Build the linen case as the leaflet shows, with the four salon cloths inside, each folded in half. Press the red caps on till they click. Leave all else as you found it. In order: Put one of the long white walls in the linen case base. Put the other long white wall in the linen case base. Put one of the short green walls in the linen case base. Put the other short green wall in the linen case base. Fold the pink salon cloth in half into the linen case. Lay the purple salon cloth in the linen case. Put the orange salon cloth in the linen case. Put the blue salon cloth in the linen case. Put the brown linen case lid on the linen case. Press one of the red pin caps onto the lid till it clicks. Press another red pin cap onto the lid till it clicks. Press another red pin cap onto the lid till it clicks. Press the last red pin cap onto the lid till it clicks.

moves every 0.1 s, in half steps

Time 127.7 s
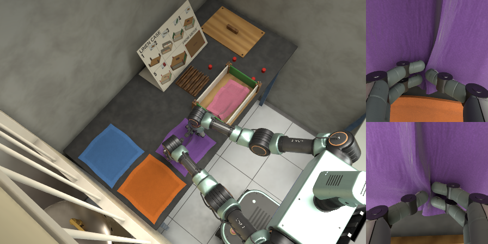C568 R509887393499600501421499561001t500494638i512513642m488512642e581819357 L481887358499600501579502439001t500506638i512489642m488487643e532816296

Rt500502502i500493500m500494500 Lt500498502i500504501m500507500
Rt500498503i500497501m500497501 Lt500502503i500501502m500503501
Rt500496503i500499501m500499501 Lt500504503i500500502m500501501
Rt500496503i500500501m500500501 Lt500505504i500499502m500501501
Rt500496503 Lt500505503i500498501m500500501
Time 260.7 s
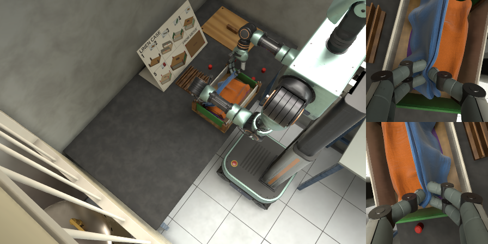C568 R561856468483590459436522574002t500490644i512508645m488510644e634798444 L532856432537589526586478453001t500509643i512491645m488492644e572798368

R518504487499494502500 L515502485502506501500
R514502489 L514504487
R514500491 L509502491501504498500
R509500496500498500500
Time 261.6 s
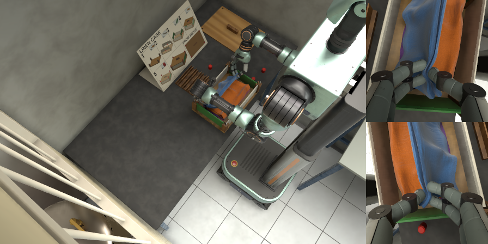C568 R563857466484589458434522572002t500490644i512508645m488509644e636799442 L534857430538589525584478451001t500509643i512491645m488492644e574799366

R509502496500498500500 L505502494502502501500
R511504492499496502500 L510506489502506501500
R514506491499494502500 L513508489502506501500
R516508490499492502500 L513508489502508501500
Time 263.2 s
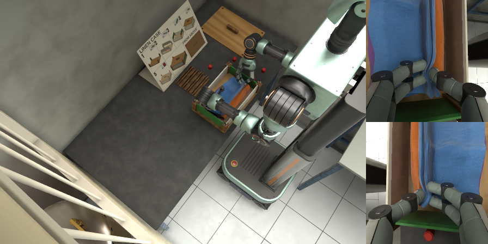C568 R573866458491588453421523557001t500490644i512508645m488509644e640799439 L544866422543588518572478434000t500509643i512491645m488492644e580799362

R511514492499490502500 L509514491501510498500
R510510494498492499500 L506512492501508498500
R509508496498494499500 L505508494501506498500
L502504496
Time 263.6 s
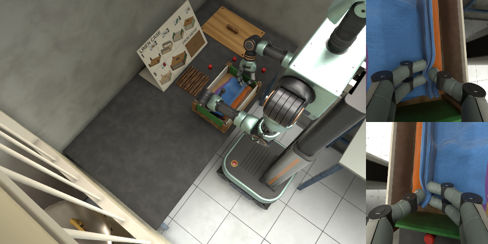C568 R575869457493587451418523552001t500490644i512508645m488509644e640799439 L546868421546587517569477431000t500509643i512491645m488492644e579799362

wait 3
Rt500518490i500485493m500487495 Lt500483491i500514494m500512495
Rt500506496i500496498m500497499 Lt500495497i500503498m500502499
Rt500492501i500509501m500509502 Lt500509502i500491501m500490502
Rt500488501i500513501m500513502 Lt500513502i500487501m500486502
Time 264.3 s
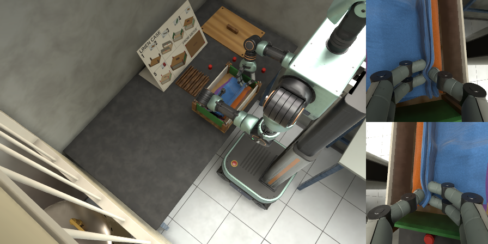C568 R575869457493587451418523552005t500488644i512510645m488510645e640799439 L546869421546587517569477431004t500511643i512489645m488490645e579799362

Rt500487502i500514501m500514502 Lt500515502i500486501m500486502
Rt500492501i500509501m500508501 Lt500509501i500492501m500491501
Ri500503501m500503501 Lt500503501m500497501
R501498498
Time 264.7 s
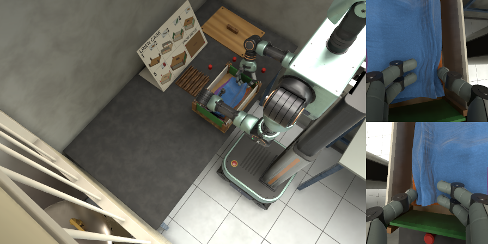C568 R575869457494587451418523552029t500476645i512523647m488522646e640799439 L545869421546587517569477431030t500524645i512477646m488477647e579799362

Ri500499500 Lt500498500i500502500m500502500
Rt500501500 Lt500494498i500505499m500506498
Lt500494498i500505499m500506498
Lt500496499m500504499
Lt500504501i500497501m500496501
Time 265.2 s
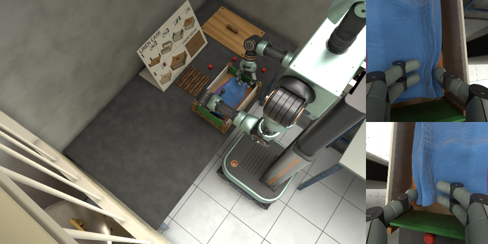C568 R575869457494587451418523552028t500477645i512522647m488522647e640799439 L545869421546587517569477431020t500519644i512481646m488482645e579799362

hold
Lt500504501m500496501
hold
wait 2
L500500500
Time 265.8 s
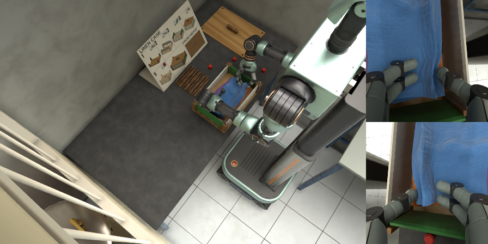C568 R575869457493587451418523552028t500477645i512522647m488522647e640799439 L545869421546587517569477431027t500523645i512478647m488479647e579799362

hold
hold
hold
R501492498 L503490499
R501484498 L503484499
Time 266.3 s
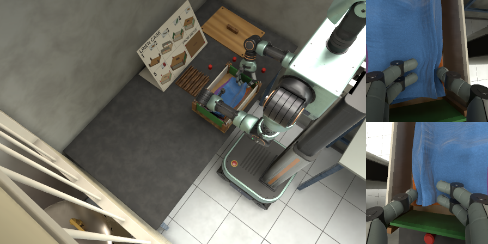C568 R575869457494587451418523552028t500477645i512522647m488522647e641799439 L545869421546587517569477431027t500523645i512478647m488479647e579799362

R501474498 L501474498503500499500
R503470499499500502500 L501470498
R502466501500502504500 L500466500504498500500
R502466501499502506500 L500466500504498500500
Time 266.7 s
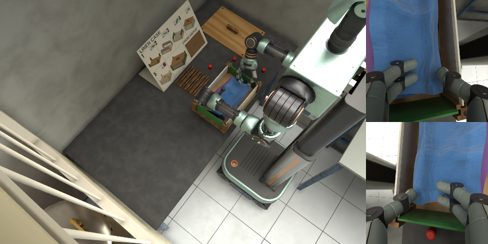C568 R575863457492587451418522553028t500477645i512522647m488522647e642799438 L545863421546587518569478431027t500523645i512478647m488479647e580799362

R499466502499502506500 L497464501504498500500
R496466503499502506500 L497466501504498502500
R494466503500502504500 L495468504505498503500
R495468506502502505500 L495468506505498503500
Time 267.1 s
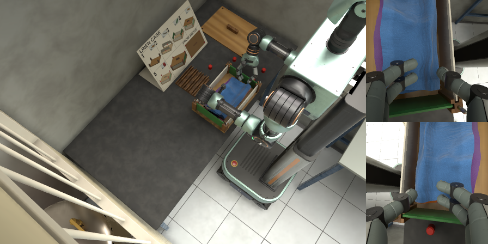C568 R574856458488586451418519554028t500477645i512522647m488522647e643799437 L544856422544587522570482431027t500523645i512478647m488479647e581799360

R492470507502502505500 L492468507504498502500
R492470507500502504500 L492470507504498502500
R493474505501502503500 L492474507504498502500
R495480504501502503500 L494480503
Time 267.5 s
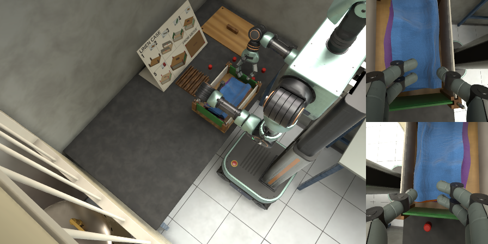C568 R572850460484586452418516555028t500477645i512522647m488522647e643799438 L542850424543587525572484432027t500523645i512478647m488479647e581799361

L497490501502500501500
R500496500
L503498499
hold
hold
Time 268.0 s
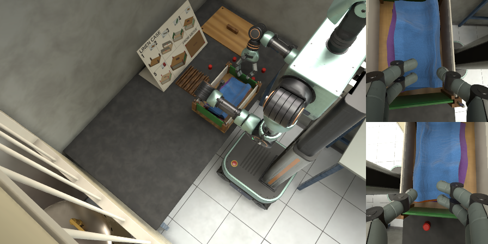C568 R571849460483586452418515556028t500477645i512522647m488522647e643799438 L542849424542587526572485432027t500523645i512478647m488479647e580799361

hold
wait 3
R502496514503508499500t500494500i500506500m500506500 L498494495501498503500t500506500i500494500m500493500
R500492531504516497500 L494488490501498507500
R500488552503524495500 L489482486499498511500
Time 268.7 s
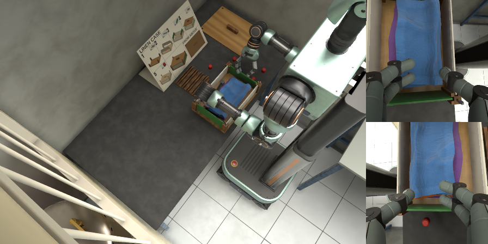C568 R571848464481587455423515561037t500472645i512526647m488527647e644799440 L541848423539588526573488432037t500528645i512474647m488473647e581799360

R497484566504530493500 L484476483500496513500m500498500
R499484576504534493500 L482474482500496513500
R498484573505536494500 L482474482499496515500
R499484572505534494500 L483474480499496515500
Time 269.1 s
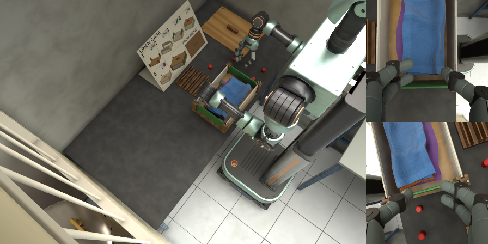C568 R570845479476590463441517579039t500471645i512528647m488528647e647800452 L537843420529592527575495435039t500529645i512472647m488472647e583799357

R499482572506534492500 L483474480502498514500
R499482572505534491500 L482476477502498514500
R497484571504536493500 L482476479501496516500
R496490572505536494500 L478476482499496515500
